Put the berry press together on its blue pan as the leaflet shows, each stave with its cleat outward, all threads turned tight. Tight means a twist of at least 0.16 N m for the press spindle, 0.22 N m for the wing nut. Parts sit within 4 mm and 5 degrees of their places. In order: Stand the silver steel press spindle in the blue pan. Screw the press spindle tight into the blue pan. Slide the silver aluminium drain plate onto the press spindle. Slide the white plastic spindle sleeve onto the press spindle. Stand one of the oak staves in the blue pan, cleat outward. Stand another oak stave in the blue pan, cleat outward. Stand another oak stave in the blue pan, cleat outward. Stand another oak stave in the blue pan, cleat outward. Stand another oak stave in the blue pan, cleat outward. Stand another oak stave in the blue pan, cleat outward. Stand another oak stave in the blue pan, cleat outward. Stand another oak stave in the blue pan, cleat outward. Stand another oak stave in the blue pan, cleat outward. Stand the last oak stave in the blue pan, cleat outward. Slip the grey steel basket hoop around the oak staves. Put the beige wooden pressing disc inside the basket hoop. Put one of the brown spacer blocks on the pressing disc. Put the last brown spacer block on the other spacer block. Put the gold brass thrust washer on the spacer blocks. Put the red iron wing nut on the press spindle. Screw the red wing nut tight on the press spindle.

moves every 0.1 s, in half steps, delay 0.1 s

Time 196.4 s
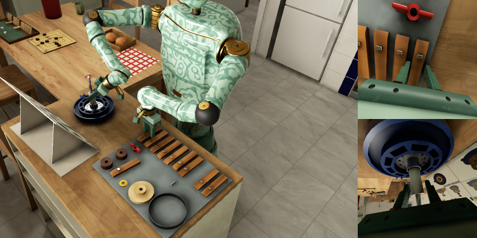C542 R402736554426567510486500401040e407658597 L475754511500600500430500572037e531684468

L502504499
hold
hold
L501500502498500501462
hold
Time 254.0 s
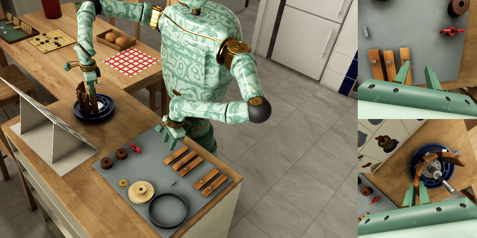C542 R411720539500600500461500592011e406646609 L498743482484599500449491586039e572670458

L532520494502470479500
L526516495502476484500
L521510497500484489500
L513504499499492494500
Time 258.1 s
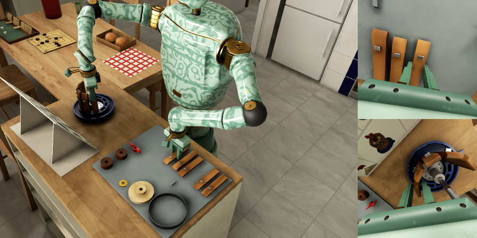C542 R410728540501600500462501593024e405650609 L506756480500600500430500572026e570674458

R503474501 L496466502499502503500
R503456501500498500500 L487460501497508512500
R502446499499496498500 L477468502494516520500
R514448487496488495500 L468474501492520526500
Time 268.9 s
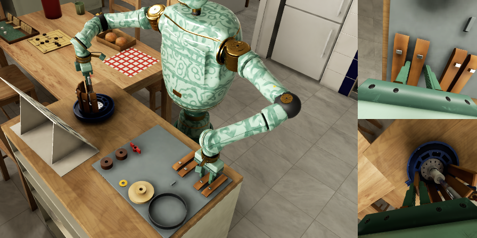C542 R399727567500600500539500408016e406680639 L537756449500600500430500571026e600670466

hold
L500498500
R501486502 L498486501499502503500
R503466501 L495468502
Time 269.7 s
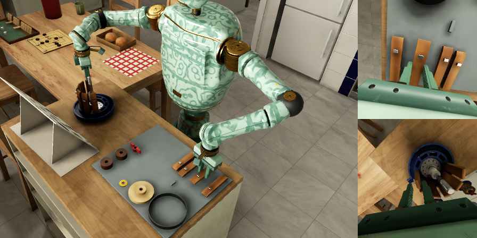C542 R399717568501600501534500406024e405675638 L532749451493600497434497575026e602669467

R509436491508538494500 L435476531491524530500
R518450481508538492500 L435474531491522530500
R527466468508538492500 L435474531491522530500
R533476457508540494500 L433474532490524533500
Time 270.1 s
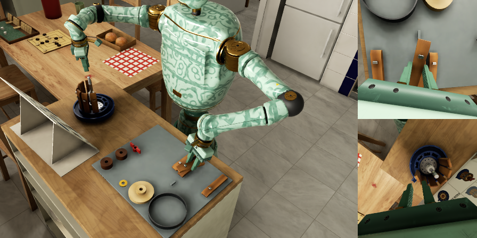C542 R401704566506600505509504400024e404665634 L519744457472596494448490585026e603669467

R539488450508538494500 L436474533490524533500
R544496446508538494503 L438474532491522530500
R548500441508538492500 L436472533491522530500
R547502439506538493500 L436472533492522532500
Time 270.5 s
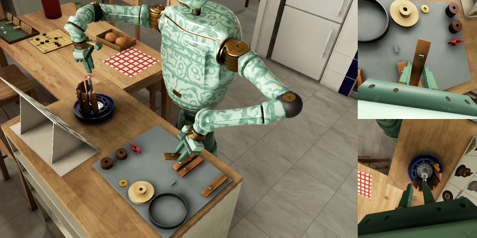C542 R409701556512599509481511402024e403659623 L505739464451587494465487593026e601670466

R549502437506538495500 L437472535492524532500e483504492
R549502437506538495500 L438470534490524531500
R547502438506538495500 L438470534490522531500
R547502439506538493500 L438472534491522530500
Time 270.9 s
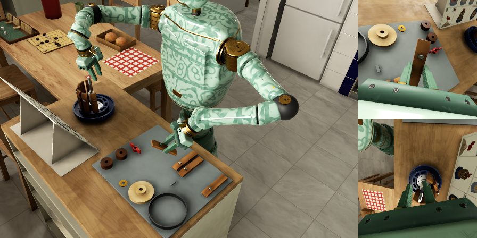C542 R419702543519598510455517412027e404657609 L491733471433574499484487598026e598672464

R547502439506538493500 L438472534491522530500
R547502438506538493500 L440472533491522530500
R547502438506538495500 L441470535491522530500
R549502437506540495503 L443472534491522530500
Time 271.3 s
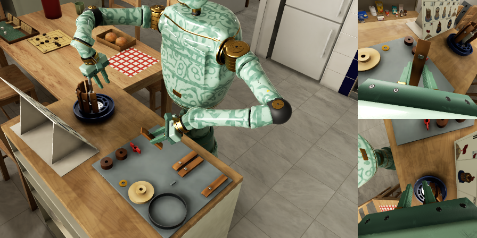C542 R429702530526596509434524429027e407655597 L479727478419558506502492600026e592676463

R547502438506538493500 L453476527492518526500
R547502438506538493500 L466482522496514519500
R547502438506538493500 L482488513498508510500
R549502437506538495500 L494496505500502504500
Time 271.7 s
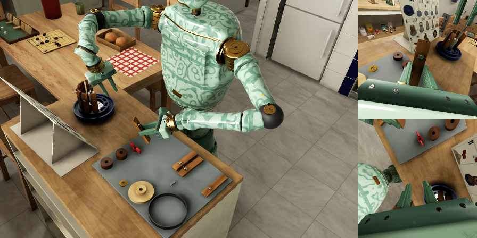C542 R439703517532594506418531451030e412654586 L468722483411544515516499599026e586680462

R549502437506538495500
R549502437506540493500
R547502438504538494500
R546504436504538494500e535518456
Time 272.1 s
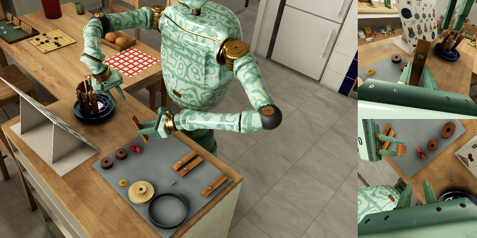C542 R449704503537593502410537478030e419653575 L468722484411542516517500599026e585681462

R545504438506538493500e538522452
R545504438506538495500e541526455
R536502449505530496500e537520464
R527502462503522497500
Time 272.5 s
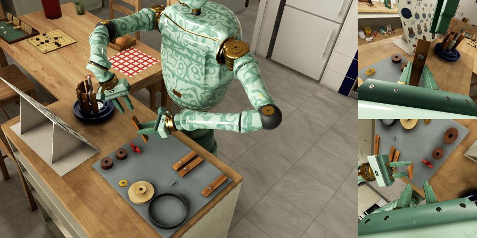C542 R458704490541591496409541505030e428657565 L467722484411542516517500599026e585681462

R513500481501514497500
R506500493
hold
hold
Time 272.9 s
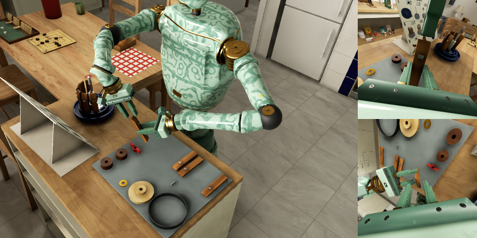C542 R462705485542591493411542516030e432658561 L468722484411542516517500599026e585681462

R506514499500500500494
R513530499
R514538498
R514534498
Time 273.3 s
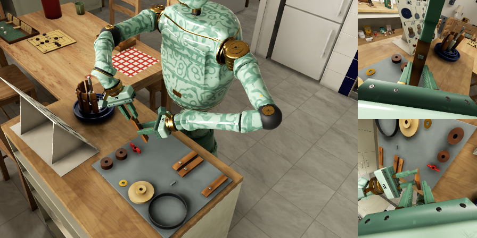C542 R463708485542590493411543516024e432660561 L468722484411542516517500599026e585681462

R509520500
hold
hold
R500500500501500502476
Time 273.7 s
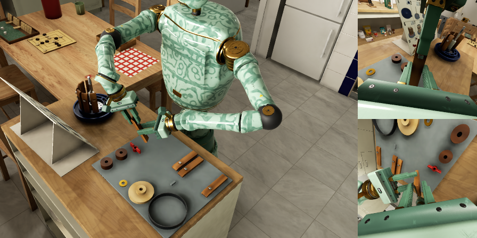C542 R465713484542590493411543516024e433663560 L468722484411542516517500599026e585681462

hold
R501500502500500500500
hold
L501498502498500501513
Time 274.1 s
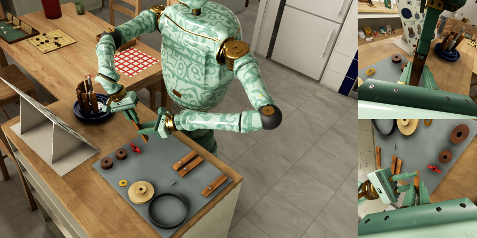C542 R465713484542591493411542516011e433663560 L468722484411542516517500598026e585681462

R500498500
L502500499500500500500
hold
R497500503 L503498501
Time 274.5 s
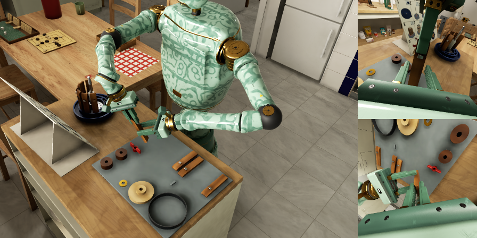C542 R465713484542591493411542516011e433663560 L468722484410542516517500598039e585681462

R484506509500498500500 L516492497
R470510520499492503500 L532486492501498497500e529470502
R460508544498482505500 L547494483502494490500e537462505
R457504565495470509500 L555506476505488482500e541464508
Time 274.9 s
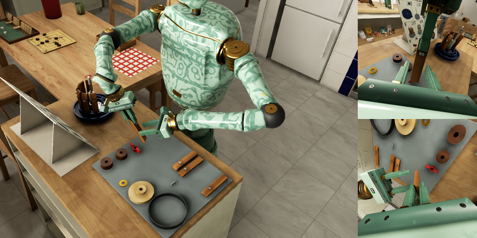C542 R462714486541591494410542514011e431663562 L471721483411542515517500599039e588678462

R456502579493464510500 L559518470507482477500e540470511
R457502580495462509500 L559524465508480474500
R456500579495462509500 L560526462508480473500
R458500578495462509500 L560528462509480470500
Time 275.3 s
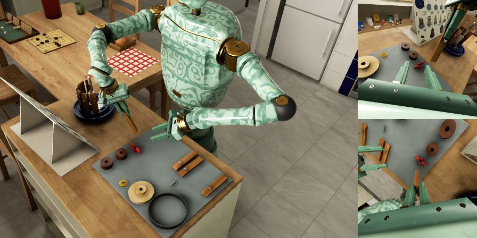C542 R453715500536593498407536491011e420664573 L483724477416554508505494600039e597671464

R456502579496464511500 L560528462509478470500
R454502579496462511500 L560526462509478472500
R454502579495462509500 L562526462509478472500
R456502579493462510500 L562526462509480470503
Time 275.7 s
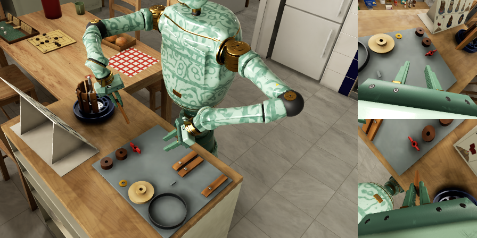C542 R444715516529596503411528465011e412664586 L495729469429570500488488599039e603669467

R458502578493464510500 L561524464507480471500
R456500579496462511500 L563524463507478471500
R456500579496462511500 L563524463509478472500
R455502577496462511500 L563524463509480472500
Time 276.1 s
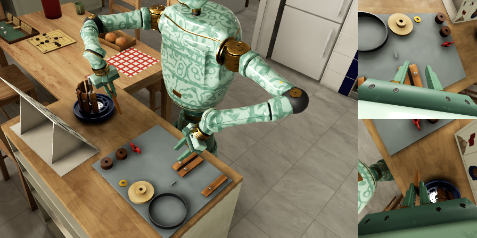C542 R434716532521598504421520441011e406665601 L508735461445583495470486595042e608667470

R455502577495464509500 L563524463509480470500
R455502577495464509500 L562524466507478471500
R454502578493462510500 L563524465507478471500
R455500577494462511500 L563524465508478473500
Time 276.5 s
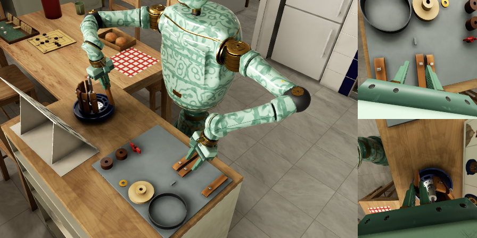C542 R425716548513599504438512422011e403667617 L521740454463593494454488588042e609667471

R457500576494464511500 L562522466509480472500
R457502576496464511500 L563524465509480470500
R456502572495464509500 L562522466507480471500
R459504564495466509500 L557520470506480473500
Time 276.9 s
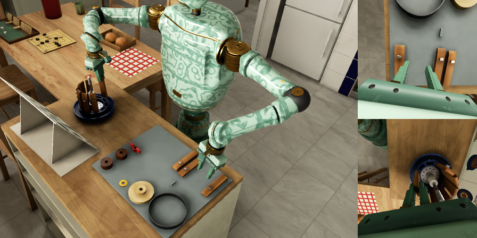C542 R415717563504600502461503408011e404668634 L535745447484599496439493579042e609667470

R468512532496478506500 L544514476506484480500
R481520497499490503500 L532510484504490485500
R491516484 L516506491
hold
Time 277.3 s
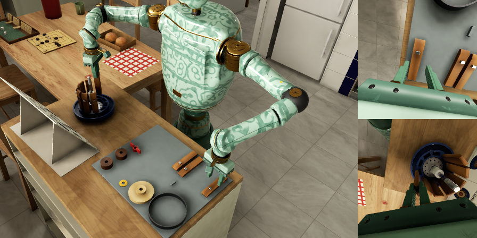C542 R409719570500600499477499403011e406670643 L544748442498600499430499572042e607668469

hold
hold
R502498499
hold
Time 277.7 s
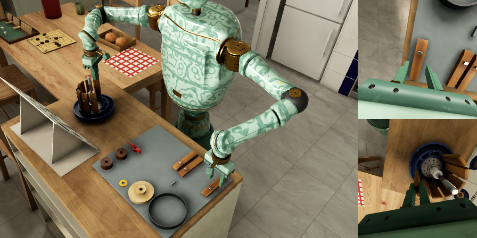C542 R408720570500600499477499403011e406671642 L545748441500600499430500571042e607668469

R501500497 L500504500
R499502498 L500508500502498499500
R498504496 L500512500
R500504496 L500512500
